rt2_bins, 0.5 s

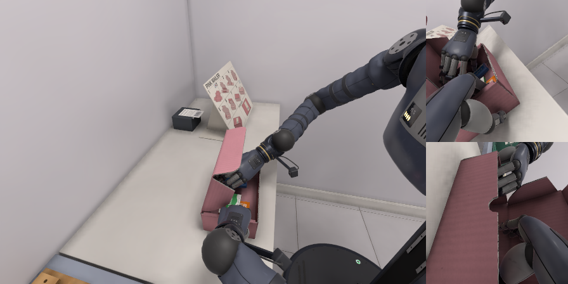R 517 -13 49, 70 0 -71, 24 94 24, 96, tips 15 -12 123, 21 106 124, 4 106 126, -13 107 122, -28 102 103. L 449 135 21, 1 -23 -97, 1 97 -23, 5, tips 15 -39 123, 20 -60 124, 4 -58 125, -12 -63 121, -27 -60 109. Base. Camera 413 461 543, 25 -79 -56, -96 -28 -4

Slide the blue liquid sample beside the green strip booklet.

0 127 113 127 128 128 128 0 128 128 128 128 128 128 128 128 128 128 128 128 128 128 128 128 128 128 128 128 128 255 129 128 128 128 128 128 128 128 128 128 128 128 128 128 128 128 128 128
